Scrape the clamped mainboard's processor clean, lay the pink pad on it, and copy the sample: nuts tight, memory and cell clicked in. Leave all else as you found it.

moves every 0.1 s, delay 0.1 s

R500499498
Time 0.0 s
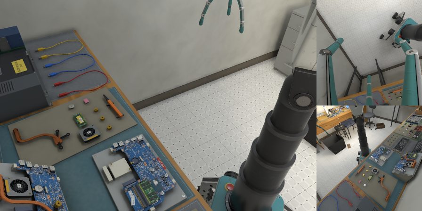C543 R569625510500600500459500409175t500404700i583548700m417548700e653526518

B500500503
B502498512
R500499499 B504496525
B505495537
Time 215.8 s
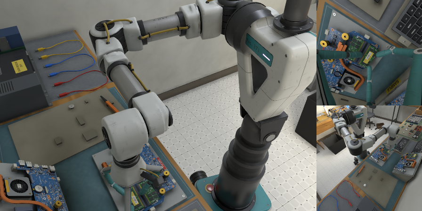C543 R482674335500600500414500450039t500474668i523513668m477513668e464599425

Rt500511500i490494500m510494500
Rt500507496i492495496m508495496
Rt500502500i499499500m501499500
Rt500503498i496498498m503498498
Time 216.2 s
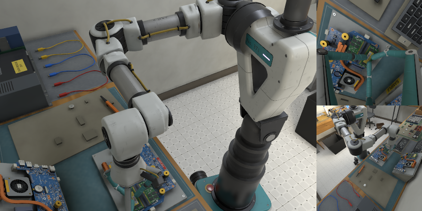C543 R482674335500600500414500450013t500487667i511506667m489507667e464599425

Rt500510495i489494494m511494494
Rt500502499i497499499m503499499
Rt500496503i504502503m497502503
Rt500494504
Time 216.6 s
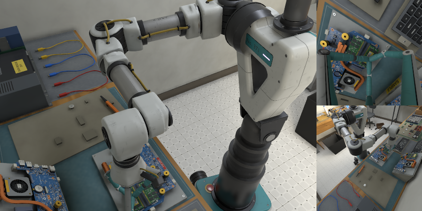C543 R482674335500600500414500450002t500492664i506503664m494504664e464599425

hold
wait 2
R501501500
R501504500
R501509500
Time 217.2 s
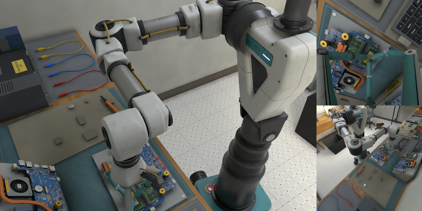C543 R482674335500600500414500450012t500488667i511506667m489506667e464599425

R501513499
R501516499
R501520499t500499502
R500521500t500500501i498499500m502499500
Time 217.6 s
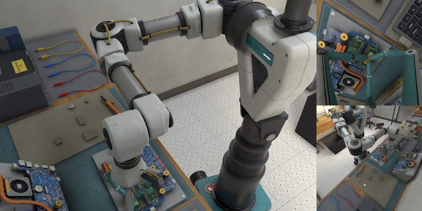C543 R482675335499600499414499450012t500488665i511506666m489506666e464600425

R500520500t500504500i493496498m507496498
Rt500509497i487493494m513492494
Rt500514493i481489490m518489490
Rt500510496i485492494m515492494
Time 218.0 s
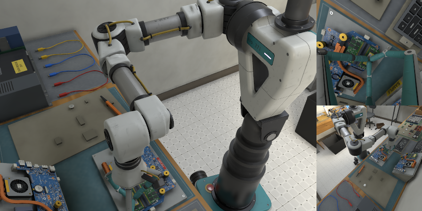C543 R482677334499600499414499450001t500493661i506503661m494503661e464601425

Rt500506500i490495498m510495498
R502513501t500489509i510507509m491507509
R501505500501500500500t500483508i518512509m484511509
R501495500t500483508i521514510m480514510
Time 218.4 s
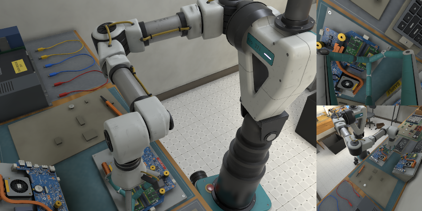C543 R482677334499600499414498450000t500495660i505502660m495502660e464602425

R499481503500499500500t500481508i522514510m479514510
R496471509500498500500t500485507i516510507m484510507
R485470525500495500500t500493503i508505503m492504503e494481528
R475475541500493500500t500501500i494497498m505496498e493482545
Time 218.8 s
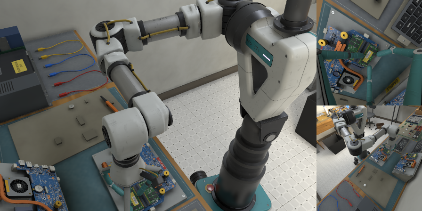C543 R481673335499600499414498449047t500475669i528517671m473517671e464599426

R465486555501491500500t500505498i490494497m509494497e495488559
R460493562501489500500i491494497e498493566
R459497564501488500500e502496567
R459499565501488500500e506497566
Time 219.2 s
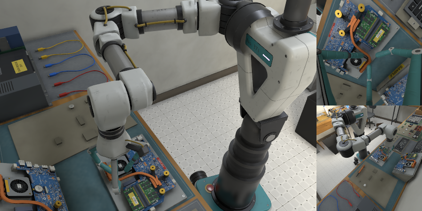C543 R470666351499600499419498441035t500477668i521513669m479512668e462594443

R458499565501488500500m501499499e509497564
R458499565501489500500e512497561
R458499564501489500500e515497558
R457499564501489500500e517497554
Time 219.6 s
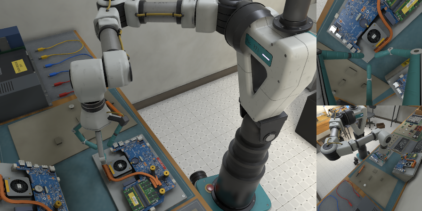C543 R458666370499600499427499432033t500477668i520512668m480511668e464593465

R457499565501488500500e518497549
R458499565501488500500e519498546
R458499565501488500500e520498543
R458498565501488500500e520498539
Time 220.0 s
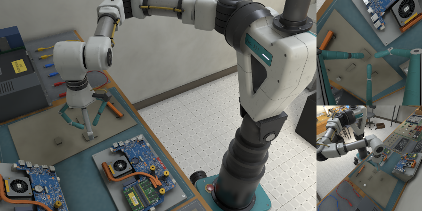C543 R443666391500600499436499423033t500477668i520512668m481511667e470592482

R457498565501488501500e519498534
R458499565501489501500e517498529
R460503562501489501500
R464509556501490500500
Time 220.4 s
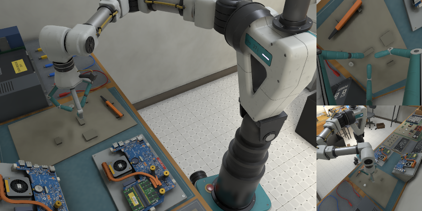C543 R427666415500600499449499414033t500477668i520512668m481511667e476591494

R474515540501493500500
R485518523
R494515509500498501500
hold
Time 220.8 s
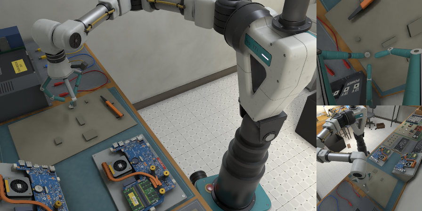C543 R417670431500600500457500410033t500477668i520512668m481511667e479593498

hold
hold
hold
hold
hold
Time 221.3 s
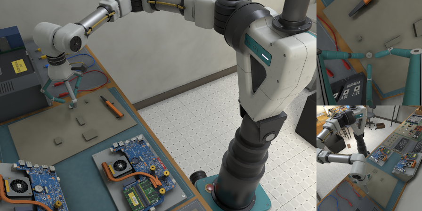C543 R417673431500600500457500410033t500477668i520512668m481511667e480594499

R501508499
R501517499
R501521500
R502518500
R502510499
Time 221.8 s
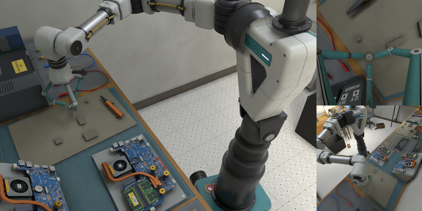C543 R416677431500600500457500410033t500477668i520512668m481511667e480595498

R502505499
R501501499501500500500
hold
hold
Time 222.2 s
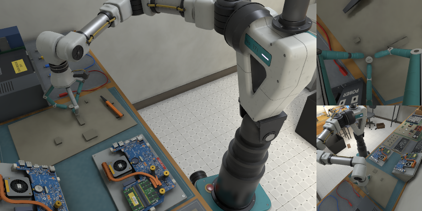C543 R417680431500600500457500410033t500477668i520512668m481511667e480597498

hold
hold
Rt500503500i497498499m502499500
Rt500505500i495497499m504498500
Rt500505500m504498500
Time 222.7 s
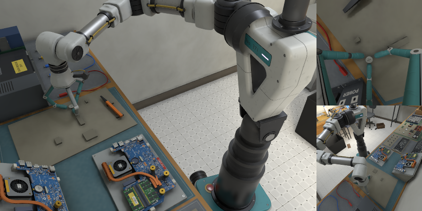C543 R416680431500600500457500410030t500479668i519511668m481511667e479597498

Rt500505500i496498500m504498500
Rt500505500i496498500m504498500
Rt500505500i496498500m504498500
Rt500505500i496498500m504498500
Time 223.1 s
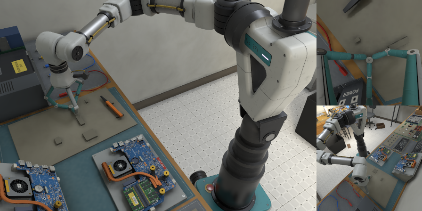C543 R416680431500600500457500410018t500485668i513508667m486508667e479597498

Rt500502499i498499499m502499499
Rt500503497i495497497m505497497
hold
R501498500
R501491500
